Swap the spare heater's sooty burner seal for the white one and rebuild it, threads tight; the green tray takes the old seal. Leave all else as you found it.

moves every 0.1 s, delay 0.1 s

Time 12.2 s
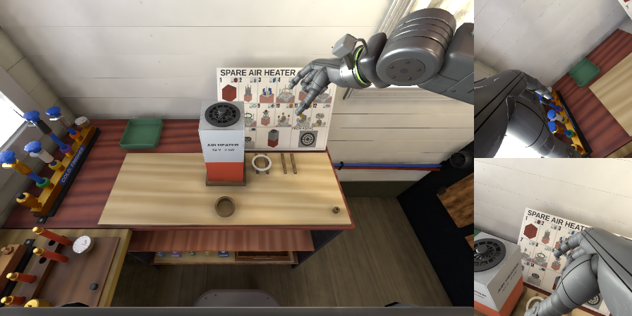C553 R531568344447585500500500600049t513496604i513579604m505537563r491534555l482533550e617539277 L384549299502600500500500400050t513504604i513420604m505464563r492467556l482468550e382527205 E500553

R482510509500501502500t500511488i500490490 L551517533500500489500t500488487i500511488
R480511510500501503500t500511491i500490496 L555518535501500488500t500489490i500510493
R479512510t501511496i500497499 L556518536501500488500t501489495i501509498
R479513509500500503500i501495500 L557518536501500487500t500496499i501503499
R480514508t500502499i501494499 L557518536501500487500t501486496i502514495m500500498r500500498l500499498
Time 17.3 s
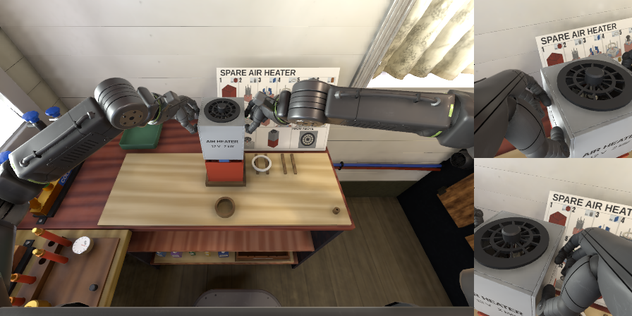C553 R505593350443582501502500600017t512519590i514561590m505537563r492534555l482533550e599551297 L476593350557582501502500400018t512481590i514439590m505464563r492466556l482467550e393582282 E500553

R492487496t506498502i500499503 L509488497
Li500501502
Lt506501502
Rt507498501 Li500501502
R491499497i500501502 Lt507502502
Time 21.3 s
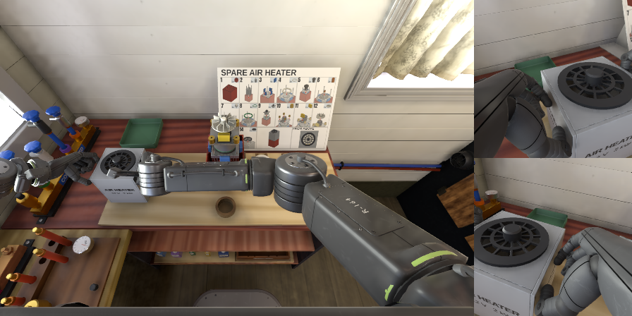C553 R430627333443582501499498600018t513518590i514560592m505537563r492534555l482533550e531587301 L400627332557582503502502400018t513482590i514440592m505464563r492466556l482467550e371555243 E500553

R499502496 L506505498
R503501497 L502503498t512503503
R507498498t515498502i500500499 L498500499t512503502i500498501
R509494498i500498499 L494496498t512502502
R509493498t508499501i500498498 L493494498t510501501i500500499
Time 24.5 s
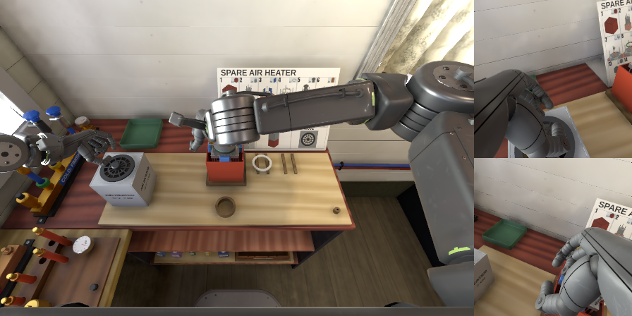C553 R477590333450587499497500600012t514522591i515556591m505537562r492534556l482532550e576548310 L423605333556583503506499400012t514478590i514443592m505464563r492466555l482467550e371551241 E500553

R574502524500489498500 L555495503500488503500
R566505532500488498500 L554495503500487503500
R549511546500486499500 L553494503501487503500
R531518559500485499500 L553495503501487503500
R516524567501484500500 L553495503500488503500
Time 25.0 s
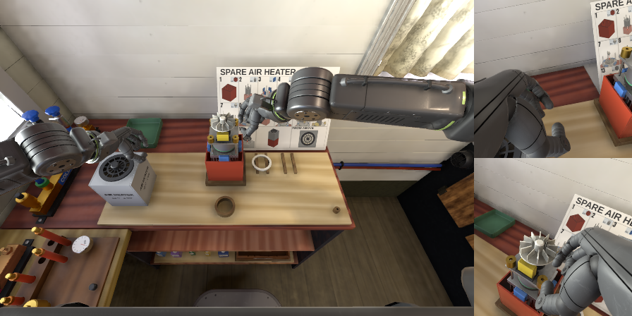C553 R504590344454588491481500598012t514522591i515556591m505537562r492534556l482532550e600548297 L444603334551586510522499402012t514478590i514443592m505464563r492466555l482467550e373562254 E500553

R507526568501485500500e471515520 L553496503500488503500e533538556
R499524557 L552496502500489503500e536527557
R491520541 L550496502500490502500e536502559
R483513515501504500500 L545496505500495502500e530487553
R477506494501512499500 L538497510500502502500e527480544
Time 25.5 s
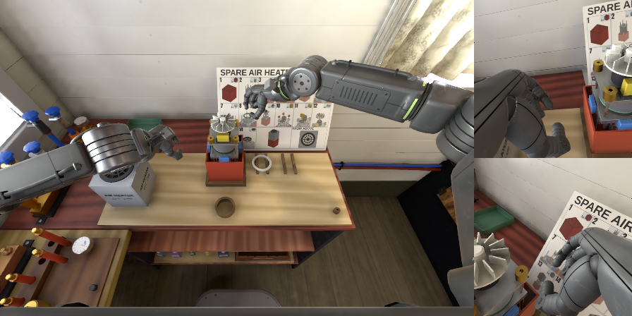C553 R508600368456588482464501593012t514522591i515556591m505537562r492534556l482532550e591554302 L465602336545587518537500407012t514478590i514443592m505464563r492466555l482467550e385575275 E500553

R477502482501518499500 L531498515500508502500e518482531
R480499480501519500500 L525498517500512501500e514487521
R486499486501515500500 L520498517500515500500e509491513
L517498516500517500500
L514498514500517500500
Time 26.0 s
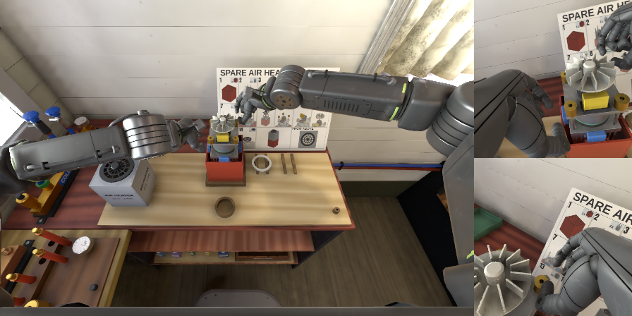C553 R500602365454588492483500598012t514522591i515556591m505537562r492534556l482532550e587551305 L478602342545588514529500404012t514478590i514443592m505464563r492466555l482467550e393569288 E500553

L511498511500516500500
R500499498 L507498507501512499500
hold
hold
hold
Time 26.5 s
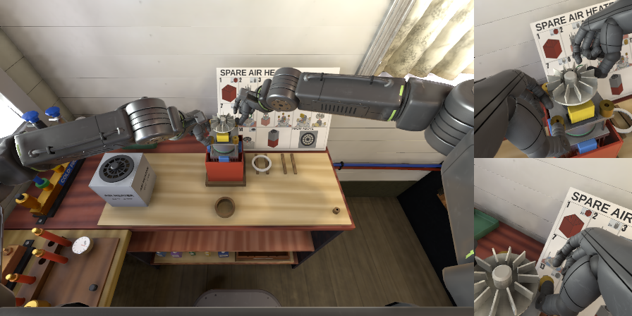C553 R499602364454588494486500599012t514522591i515556591m505537562r492534556l482532550e587551305 L482601346547588505509501400012t514478590i514443592m505464563r492466555l482467550e394568289 E500553

L501500499500500500500
hold
R500502498 L501502499
R499506497 L501507500499500501500
R499510496 L501511500
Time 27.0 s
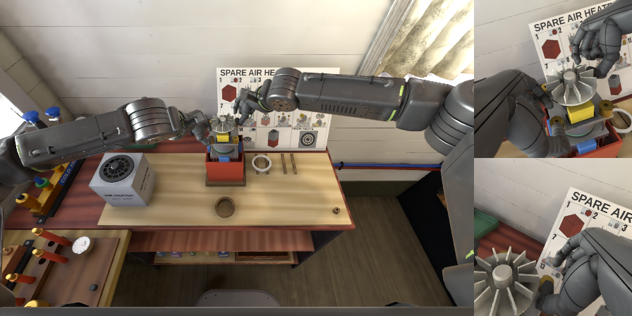C553 R499602364454588494486500599012t514522591i515556591m505537562r492534556l482532550e587551305 L482602346547588505509501400012t514478590i514443592m505464563r492466555l482467550e394568290 E500553

R499511497 L501513501
R500511497 L501512500
R500510498499500501500 L501511499
R500508498 L500508499
L500505499
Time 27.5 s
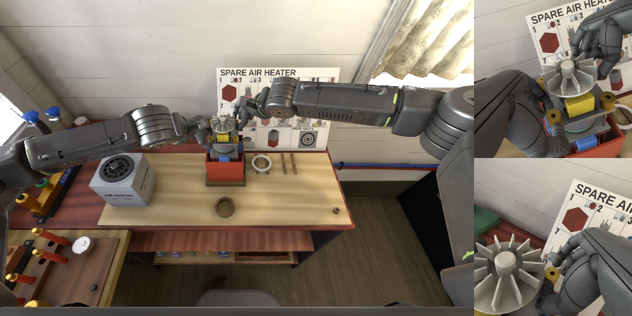C553 R498606363453588493486500599012t514522591i515556591m505537562r492534556l482532550e587554305 L483607346546589504509500400012t514478590i514443592m505464563r492466555l482467550e395570290 E500553

L500502499
hold
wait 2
Rt500505500i500495500 Lt500495500i500505500
hold
Li500505500
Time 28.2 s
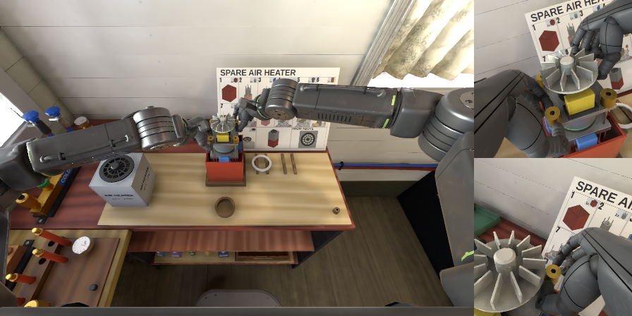C553 R498607363453588493486501599011t514523591i515556592m505537562r492534556l482532550e586555305 L482608346546589504509500400011t514477590i514444592m505464563r492466555l482467550e395571289 E500553

Rt500498500i501495500 L500499499500499500500t500502500i501505500
R500500500500499500500t500502498i501495498r500500499l500500499 Lt501497498i501505498
R500500499500497500500t502514493i503486492m500500498r500500497l500500498 L500499499500497500500t502486493i503514492m500500498r500500498l500500498
R500500499500490499500t503523486i504480485m500500497l501500498 L500499498500491500500t503476486i505520484m500500497
R500499498500482500500t502519490i503484489l501500498 L500499498500484500500t503474483i505522482r500500497l501500498
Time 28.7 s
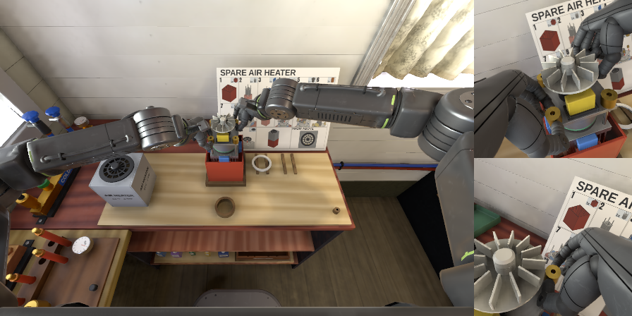C553 R498608363453588492485501599006t514525590i515551591m505536562r492534555l482533550e586555305 L482608346546589504510500400007t515476590i515449592m505464562r492466555l482467550e395571289 E500553

R499499499500474500500t502520489i503482488m500500497r500500498l501501498 L500499498500477500500t504473482i505524481m500500497l501499498e514502512
R499499499501469500500t502521488i504481488m500500497r500500498 L500499498500472500500m500500497r500500498e517496517
R498499500501467501500t501523485i504479485r500500498l500500498 L502500497500470500500r500500498l500500498e522471527
R498499499501466501500t501525482i505477483m500500497r500500498l500500498 L503500497500470500500i506525479m500500497r500500498l500500498e529436535
R498499499500466501500t500526481r500500498 L501500497500470500500
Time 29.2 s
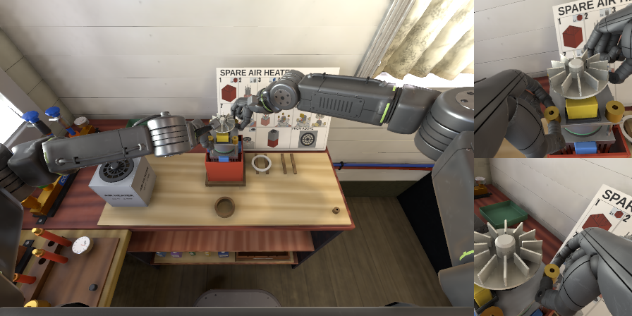C553 R498608363459589478454501589005t518526591i515550591m505537557r492534552l483533547e585556306 L482607346543588518539499408004t511473590i516448593m505463557r492466552l482466547e400570294 E500553

R498499497500466501500t500526480m500500498r500500498l500500498 L499500499500470501500t509476484m500500497r500500498l500500498e550404532
R499499497500468501500t499526480m500500498r500500498 L498500499500472501500e557417524
R499499496500473501500 L496500499500475502500e552432515
R499499496500481501500 L496500499500482501500t511477485i506526478m500499498r500499498l500499499e538460508
Rt499524482m500501499r500501499l500501499
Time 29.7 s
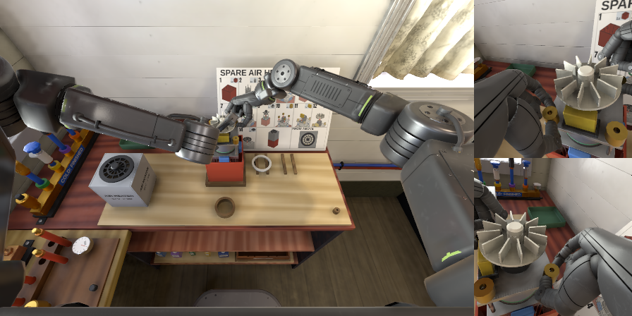C553 R498608363472588462420500560004t518527592i515551591m505537554r492534549l482533544e576563308 L483607346534588533570499429004t509472589i516448593m505463554r492467549l482467544e417538306 E500553

Rt499522483i505477484
Rt500521484i505478484
Rt501520485r499501499l500501499
R500500498t501520486i505479485 Lr500499500l500499499
Rt500511494i502488494 L498500500t505487494i502515491
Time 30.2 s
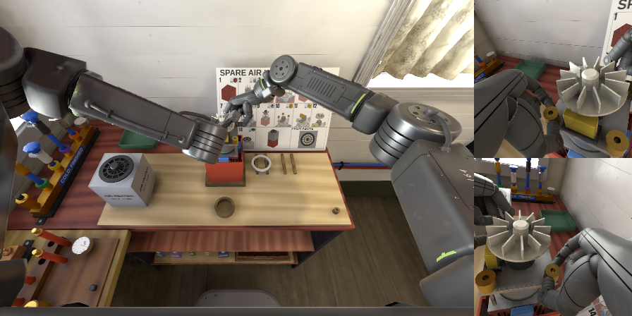C553 R498607362474588460415499553005t515527591i515551592m505538553r492535548l482534543e573564309 L482607346530588536576500436005t510472589i516448593m505462552r492466548l482466543e422533307 E500553

R501500499t500501500i500499500r501499501l500499501 L499500501t499500500i500501500r500501500l500500501e504496500
R501500499500502499500t500499500i500501500 L499500501500501500500t500501500i500499500r500501500l500501501e505495500
R501500500500503499500t500498500i500502500 L500500501500503500500t499502500i499497500
R501500500500510499500t500498500i500503500 L500500500500509500500t500502500i499497500
R501500499500520500500t500497500i500503500 L499500500500518500500t500503500i500497500
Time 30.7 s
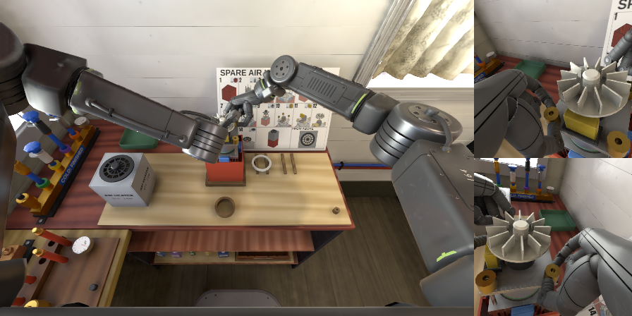C553 R498607363474588460416500554007t515525592i515553593m505538553r492534548l482534544e573564309 L482608347530588535576500435007t510474590i516448593m505462552r492466548l481466544e423531307 E500553

R501500499500532499500t500495499i500505499m500499503r500500502l500500501 L499500500500528500500t501505500i499496499m500501504r500500502l501501502e468504488
R501499498500541499500t500497499i500503499m500499506l501499503 L499499499500537500500t503505501m500500505r500499504l501502502e453516482
R501499497501546500500t499499499m500498506r499500504 L499499499500542500500t505503501i499498499m500500506r500500504l501501504e447524478
R500498495501547501500m500500505l501499504 L498499500500543499500t503500501m500500505
R499498495500541502500m500500504l500500503 L498499500501538499500t502498500m500500504r500500502
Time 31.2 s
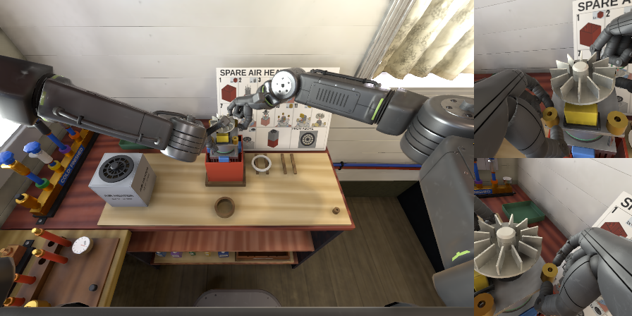C553 R499608364462589474446501584013t515521591i515557592m505536558r492534551l482533546e583557306 L483608346541589521547499412015t512480590i515443592m505463557r492466551l482467546e410534302 E500553

R499497496500528503500i500499500r500500502e500483500 L498498500501526499500m500501503l500500501
Lm500500502r500500502l500500502
Rr500500502l500500501
R501500499500502500500l500500501 Lm500500501
Lr500500502l500500501
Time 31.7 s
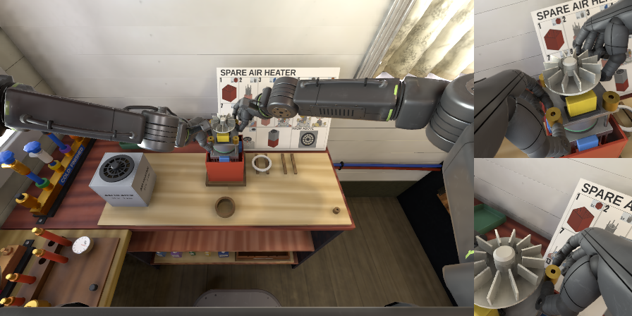C553 R498607363453588490480500598012t514522590i515557592m505536562r492534554l482533549e585549305 L482607346546588506514500401013t514478590i514443592m505463562r492466554l482467549e402536296 E500553

Rr500500501
R500499499
hold
L501500499
L500501499
hold
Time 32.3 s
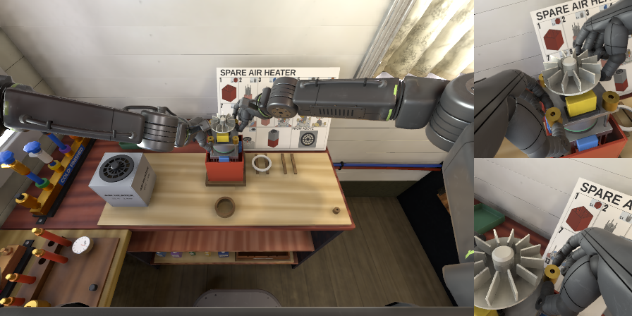C553 R498607363454588491481500598012t514522590i515557592m505536562r492534555l482533550e585549305 L482607346546588506514499401012t514478590i514443592m505464562r492466556l482467550e401536296 E500553

hold
hold
Rt500501500i500499500 L500499498t500499500i500501500
R500499498500499500500t500505500i500495500 L500499497500499500500t500495500i500505500
hold
Ri500495500 Li500505500
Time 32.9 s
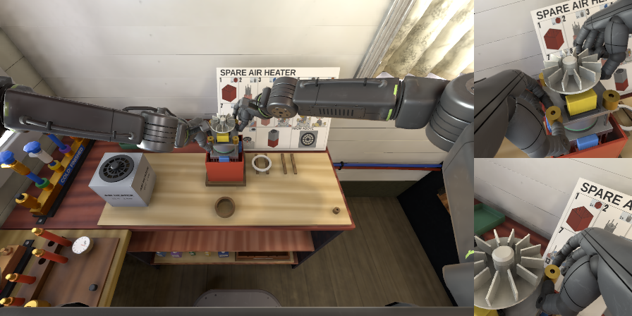C553 R498607363454588490480501598009t514524590i515554592m505536562r492534555l482533550e585549305 L482608346546588506514499401009t514476590i514445592m505464562r492466556l482467550e401537296 E500553

R500500498500499500500t500498500i500495500 L500500499500499500500t500503500i501505500
R499500499500497500500i500499500 L500500500500497500500t500503500i500502500
R499500499500490500500t501509496i502491495m500500499r500500499l501500499 L500500499500491500500t501492496i502510495m500500499r500500499l500500499
R500500499500483500500t503520489i504482487m500500498r500500497l501500498 L501499498500485500500t502480490i504517488m500500497r500500497l500500498
R500499499500476500500t504526484i506478482m500500497 L501499497500478500500t504474484i506522482l501500498
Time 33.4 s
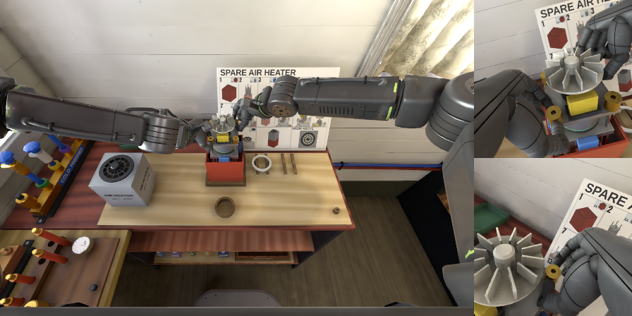C553 R498608363455588487474501597006t514525590i515550591m505536561r492534555l482533549e585549305 L482608346546588509520499402006t514476590i515450592m505464562r492466555l482467550e402537296 E500553

R499499499501471500500l501500498 L501499497500474500500t504475484i506522481m500500497l501500498e519503514
R499498499501469501500t503526483i505476481m500500497r500500498l500500498 L501499497500472501500t504473483i506524480m500500497r499500498l501499498
R499498499501468501500i506476481r500500498 L501499498501472501500t503474482r499500498
R498499498500468501500m500500497r500500498l500500498 L501499498501472501500m500500497r500500498l500500498e529502517
R498499498500468501500 L501499498500472500500e531498516
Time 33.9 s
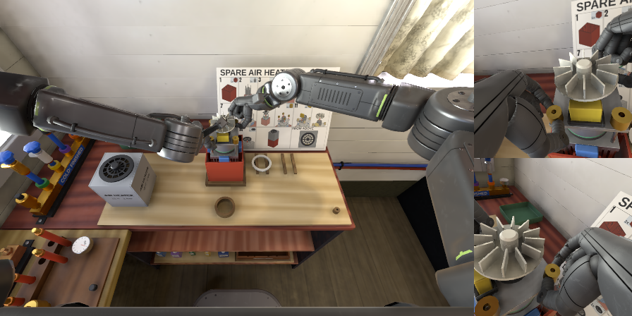C553 R498607363463588471439501579004t516526591i515551592m505536557r492534551l482533546e583555306 L482608346539589524553500415005t516474591i515449592m505463557r491466551l483466547e408539302 E500553

R498499497500471501500m500500497r500500498l500501498 L501499498500474500500m500500497r500500498l500500498e536486514
R498499497500475501500 L501499498500478500500e538477511
R499499497500483501500 L501499499500485500500
R499499497t502524483i506476481m500501499r500501498l500501499 Lm500499498r500499498l500499498
R499499497501496500500
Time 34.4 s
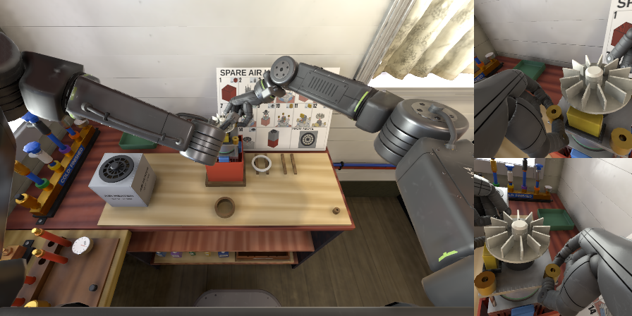C553 R498608362474588460416500554004t515527591i515551592m505536554r492534549l482534544e574562308 L482608346530589535576500435005t515474591i515449592m505463554r492466549l482466545e421534306 E500553

Lt503476483i506524481
Rt503523484i506476481m500501499r499501499l500501499
Rt503522484 Lt502477484r500499499l500499500
Rt501512493i503486492 Lt501487493i503514492e504496500
R500499498t500501500i500499500m500499501r501499500l500499501 L501500501t500499500i500501500r500500501l500501500
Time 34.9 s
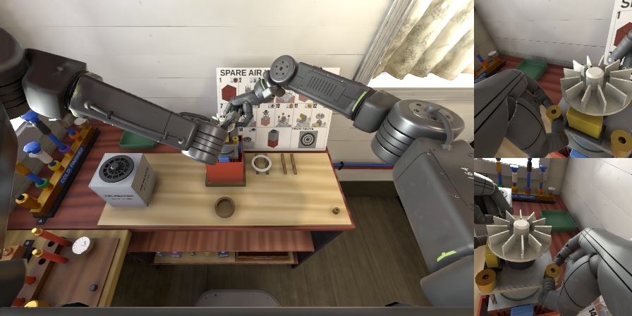C553 R498608362475588460415499552005t515527591i515551592m505538553r491536547l482535543e573563309 L482608346530589536577500436006t515474591i515449592m505462553r492465547l482465543e422533307 E500553

R501499499500501499500t500499500i500501500m500499501 L501500501500501500500t500501500i500499500r500501501l500501500e506493500
R501499499500503499500t501498500i500502500 L501500501500503500500t500502500i500498500
R501500499500510499500t501498500i500503500 L501500501500509500500t501502500i500497500
R501500499500522499500t500497500 L501500500500519500500t501503500i500497500
R501500499500533499500t499496499i499505499m500500503r499500503l500500501 L500499500500529500500t501505500i499495499m500501504r500500502l501501503e463507487
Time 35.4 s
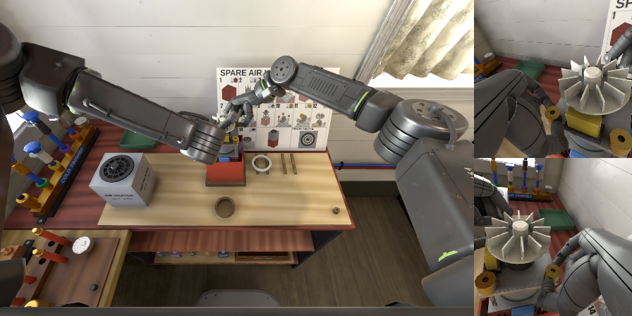C553 R498607363473588461418500557009t515524591i515554593m505537554r492535547l481534544e574563309 L482608346532589534573500432009t514476591i515447592m505462553r492465548l481466543e423531306 E500553

R501499498500541500500t499498499i499503499m500500505l500500503e529470492 L500499499500536500500i499497499m500500505r500500503e450518482
R501499497501544500500m500499506r500499506l501499502 L499499500500540500500m500500506r500501503l501501505e448524479
R501499495500544501500m500500505l501498503e511457496 L498499500500540499500t500499500m500500505r500502503
R500499494500543502500m500500504r500500504l501499503e506474497 L498499500501540499500m500500504r500502503l500500503
R500498496500534502500r500500502e502491499 L498499500501532499500m500500503r500500502e474505483
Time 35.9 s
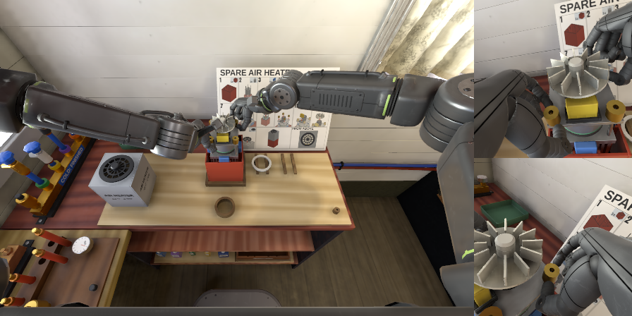C553 R499608363458589481461501592012t514522590i514557592m505536560r492533553l482533547e584550306 L482608346544589514532499405014t515480591i514443591m505463560r492467552l482467548e407536300 E500553

R500497499501522502500e500499500 Lm500500502r500500501l500500501
Rr500500501l500500501 Lr500499501l500500501
Rl500500501
Rl500500501 L501499499r500500501
Lr500500501
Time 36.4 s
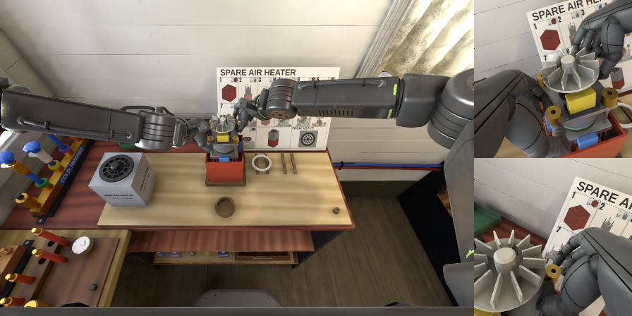C553 R498607363453588493485500599012t514522590i514557592m505536562r492534555l482533549e585547305 L482608346546588504510500400013t515478591i514443592m505463562r492467554l482467550e400537296 E500553

hold
R500499499 L500498499
R500496499 L500496499
R500492499 L501492499500501500500
R501488498500504500500 L501489498500502500500
R501487498500508500500 L501487498500504500500
R501488498500512500500 L500488499500505500500
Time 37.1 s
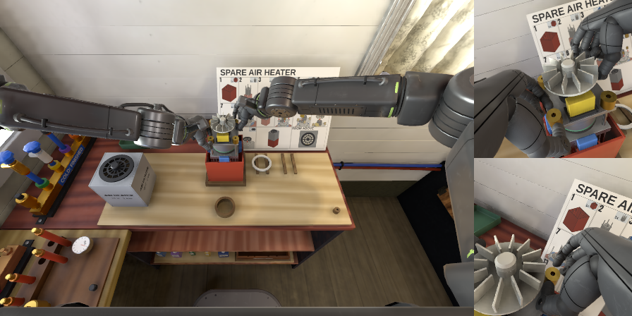C553 R498605363453588493486501599012t514522590i514557592m505536562r492534555l482533550e585546305 L482606346547588504509500400013t515478591i514443592m505463562r492467555l482467550e400536295 E500553

R500490499500513500500 L500491500500506500500
R500494499501510500500 L500494500e497500498
Le497503499
hold
R500499499t501500501
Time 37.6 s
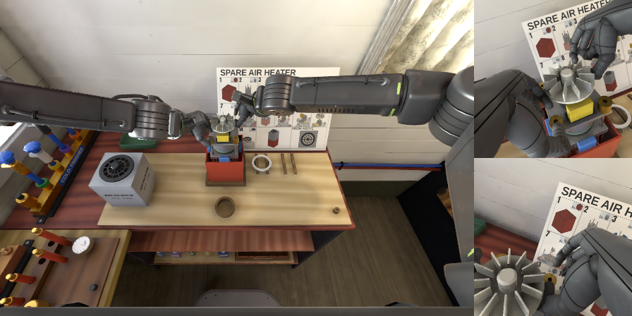C553 R498602363453588500500500600013t513522590i514557592m505536562r492534555l482533550e585546305 L482603346547588501503499400013t515478591i514443592m505463562r492467555l482467550e399534294 E500553

hold
Ri500499500 Lt500499500i500501500
Rt501505500i500495500 Lt500495500i501505500
R500499498500500499500i501495500 L500500498500500501500
Ri501495500 L500500498500500502500i501505500
R500499498499500498500i501495500 Lt500498500i500505500
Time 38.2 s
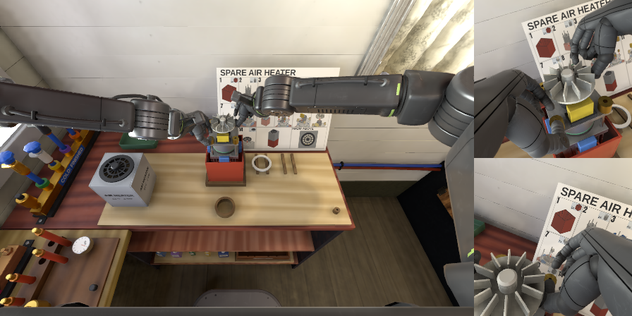C553 R498602363453588500501500600007t514525591i515553592m505536562r492534555l482533550e585546305 L482603346546589501503499400007t515474591i515447592m505463562r492467555l482467550e399534294 E500553

R500499499499500498500 L501499499500500502500
R500499499500500498500t501502500 L501499499500500502500t500498500
R500499499500500498500t501502500 L500499499500500502500t500498500i500501500
Rt501503500 Lt500498500
R500500499t501500499i500499499 Lt500500499i500502499
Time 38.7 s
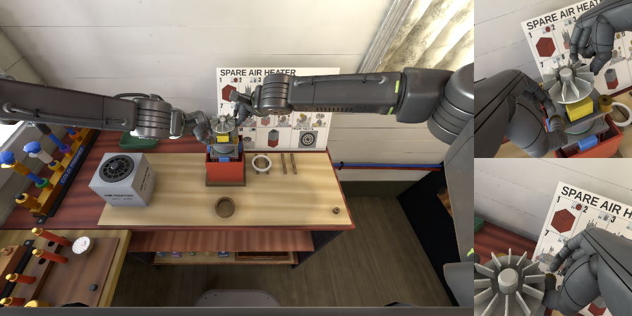C553 R498602363455589500501500600002t514528591i516549592m505536562r492534555l482533550e584545306 L482603346544590501503499400002t515472591i515451592m505463562r492467555l482467550e400533294 E500553

Rt501503498i501496498m500500499r500500499l500500499 Lt500495497i501506497m500500499r500499499l500500499
Rt500502500i499500500m500500501r499500500l500500501 Lt500499500i500500499m500500501r500499500l500500501
Li500498501
R500501498i499502501m500500501r500500501l500500501 L500501499m500500501l500500501
R500508498501500500500 L500508499
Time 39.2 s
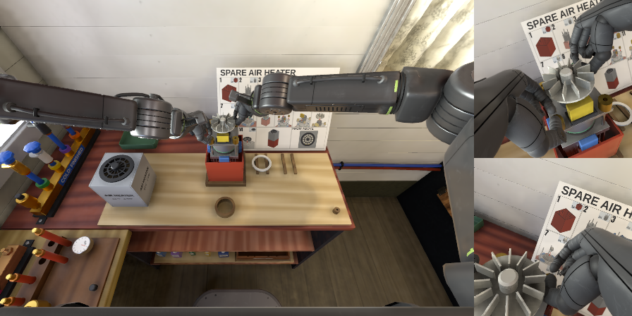C553 R498602363456590500501501600000t514530591i515548592m505536563r491534555l482533550e583545306 L482603346544590501503499400000t515470590i516452591m505463563r492466555l482467550e400533294 E500553

R500514498501498500500 L501513499501498500500
R500513499501486499500e498500501 L501512499501487500500e507512509
R500510499500473499500t500499500e497489500 L501509499501475500500e515511514
R500509501499464499500e496489501 L501508499500465500500e522510518
R500508502499460500500i500501501 L501508499500460499500t500498500i500502500m500500499l500500499e528509521
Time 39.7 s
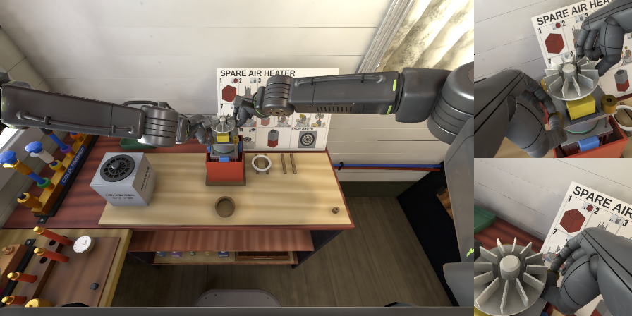C553 R498605364457590493483500599000t516532589i515549590m505536563r492534556l482533550e583545307 L482605347543590509518501402000t515470589i516450591m505463563r492466555l482467550e401536298 E500553

R499507503500458500500t499502500i500497500m500500499r500500499l500500499 L501507499499458499500t500494498i501506498m500500497r500500498l501500498
R499507503500456501500t500508497i501492498m500500497r500500497l501500498e494557503 L502508499499457500500t500490496i501509496e544502525
R499506502500456501500t500513494i502488495e485560504 L503506500499459500500t500489495i501510495m500500497r499500498l501500498e555484523
R500499500499467502500t500513494i502489495m500500497l501500498 L502499499500469501500t500493498i501507498m500500497r499500498l501500498e549468514
R501491497500482502500t499508497i501493498m500500497r500500498l501500498 L501491498500483501500t500496499i501505499r500500498e535464504
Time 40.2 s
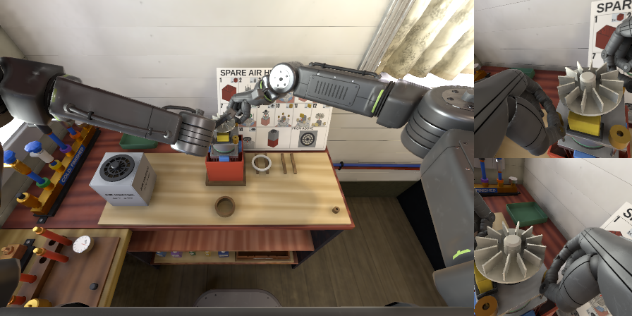C553 R498605364469591471432501574000t517535587i517544588m505536560r492534553l482533549e581556308 L482605347533590530568500427000t516465587i516454588m506463559r492466553l483467548e415536305 E500553

R501489498500506501500t498505498i500496499r500500498 L501489499500506501500t500496500m500500497r500500498l500500498e506472493
R501490498501528500500t498502499i500498500m500500497r500500498l500500498 L500490499500526500500t500498500i500503499r500500498l500500498e476488486
R501494496501543500500t498494502i499505503m500500505r500501503l500500502 L499494498500541500500t499505503i499496503m500500505r500500502l500500502e452509481
R499497494500548501500r500500504l500500502e515470494 L497497498500547500500i499496502e440524477
R498499494500550502500r500501503l500500502 L497499499501550500500t499505502
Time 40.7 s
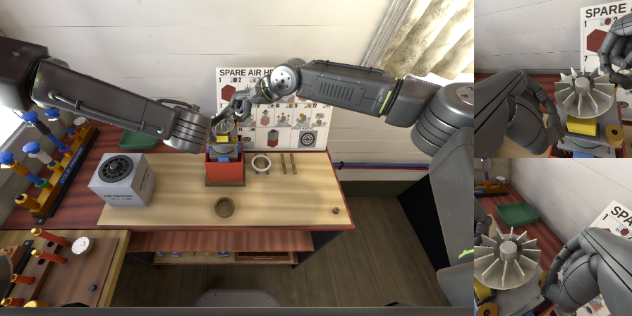C553 R498603363464591478450501586000t515534589i516546590m506536559r492534553l483533548e583553306 L482602346537590522552500415000t515466589i516454591m506464559r492466552l482467547e416527302 E500553

R499500497500549502500r500500502l500500501 L497500502501548499500r500500502
R500504500502538502500l500500501e497520501 L499506502501536499500r500500502l500500501e476505485
R500510500502521502500l500500501 L500513500501520499500l500500501e489511495
R501512500501496501500 L501513499501495500500l500500501e500514505
R501510500500473500500 L501509498500474500500e511516513
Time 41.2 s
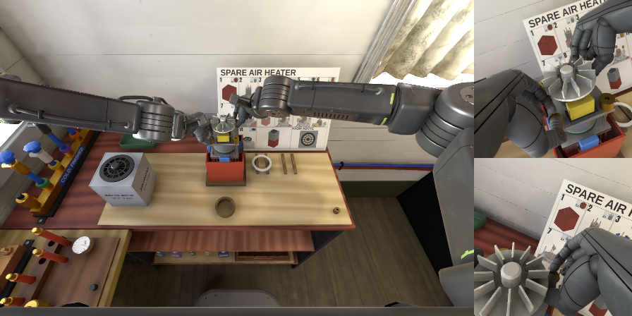C553 R498604363456590499498500600000t515530590i515549591m506536563r492534556l482533550e585553306 L482604346544590502505500400000t515470590i516451591m506463562r492466555l482467550e401533295 E500553

R501509501499458500500t499500501 L501508498500459500500e524515521
R501508503499451500500 L501508498500452500500i499501501e537508526
R500507504500449500500t498498502e486528504 L502508498500450500500e549498528
R500506503500450501500t497498502i499498503e476540506 L502507499500451500500t498501503i499501502e560486526
R499500502500462503500 L502500499500463500500e552476517
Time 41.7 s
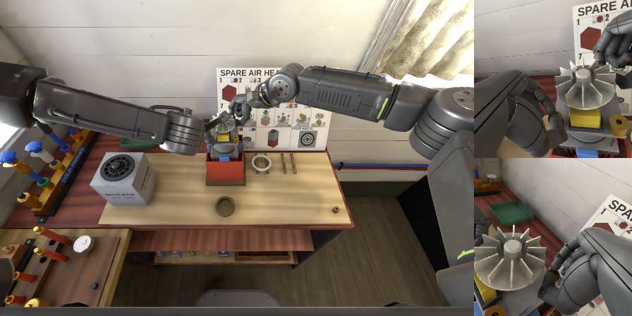C552 R498605364466591476444501583000t517530589i516549590m505537563r492534556l482533550e584555307 L482605348536590525557500418000t516469589i515451590m506463562r492466555l482467550e410536304 E500553

R500493500500479503500t496499502 L502493500500480500500t497502503e536472506
R501492500500506502500t496499502i499501503 L501492501500505500500e505476494
R501493499500529500500t496499502 L500493500500528500500i499500501e475492486
R501495496500545500500i500501500e524474492 L499495498500543500500i500499500e447511479
R499496493500552501500t500501500i500500499e518488493 L498496497501551500500t501499499i500500499e438525475
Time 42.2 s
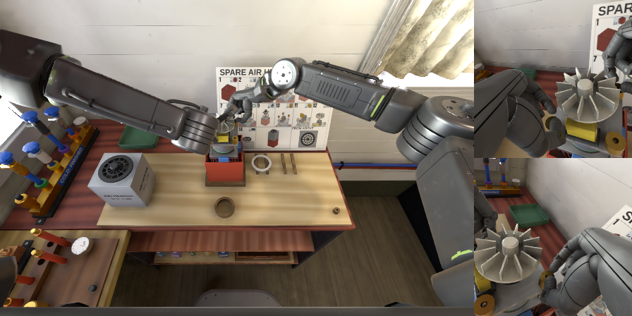C553 R498603363467590473439501579001t512529592i515549593m506537563r492534556l482533550e581560306 L482603346535590527562500421001t513471592i515451593m506463562r492466555l482467550e419527303 E500553

R498497494501555502500t502501499e507506496 L497498499501554500500i500500499e446522474
R498501498502550502500i500500499 L497502501501548500500
R500508501502534502500 L498509501501532499500
R501512502502510502500t501500499 L500513500501508499500
R501511501500482501500 L501511499501482499500e508515510
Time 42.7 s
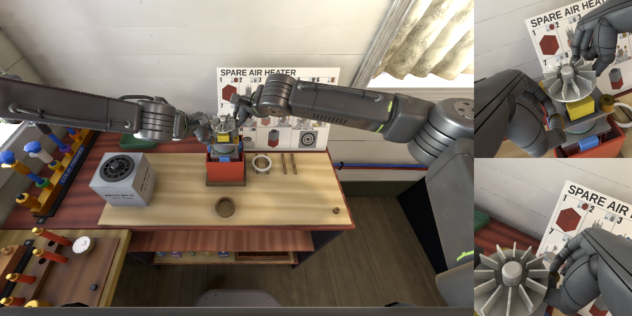C553 R498604363457590499497500600000t514530591i515548592m506537563r492534556l482533550e586559305 L483604346544590502505500400000t514470590i515451592m506463562r492466555l482467550e402533295 E500553

R501510501499461499500 L501509498500462500500e523514520
R501509503499449499500 L502508499500450500500e537508527
R501508504500444500500t499499502 L502508499499445500500e553500531
R500506504500446501500 L502506499500447500500t499501502i500500502e563485528
R499499503500459503500i499500503 L502500500500461500500e555475518
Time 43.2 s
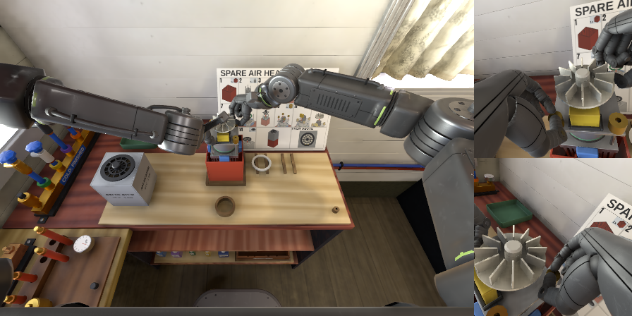C552 R498605364466591476445501584000t517531589i516548589m506537563r492534556l482533550e585560307 L482605348537590524555500417000t516469589i516451590m506463562r492466555l482467550e410536303 E500553

R499492501500479503500t496499503i499501504 L501493500500480501500t498502503e535469505
R500492500500508502500t496499502 L501492501500507500500i499499503e503476493
R501493499500532500500t496499501 L500492501500530500500e471495485
R501495495500548500500i500501499e524479492 L499494498501546500500t500500501i499500500e444516478
R499496493500555501500t499500500i500500499e516496493 L497496497501553500500t500499499i500501499e437526474
